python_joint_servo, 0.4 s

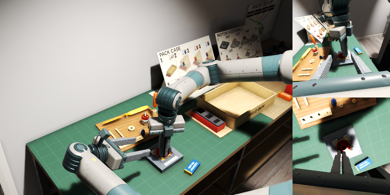R joints 61 27 -75 108 -114 99 138, 535 -92 56, -1 0 -100, -88 -47 1, 6. L joints 49 10 -32 59 -80 104 -85, 610 -9 137, -49 -79 -37, -85 53 0, 70. Torso joints 748. Base. Camera 392 681 835, 23 -80 -56, -95 -31 5
right.servo_j([1.068, 0.478, -1.307, 1.890, -1.988, 1.722, 2.403])
right.gripper.move(0.006)
left.servo_j([0.863, 0.178, -0.553, 1.024, -1.398, 1.809, -1.483])
left.gripper.move(0.070)
torso.move(0.748)
base.move(0.000, 0.000, 0.000)

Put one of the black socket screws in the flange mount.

right.servo_j([1.058, 0.477, -1.313, 1.883, -2.001, 1.711, 2.398])
right.gripper.move(0.005)
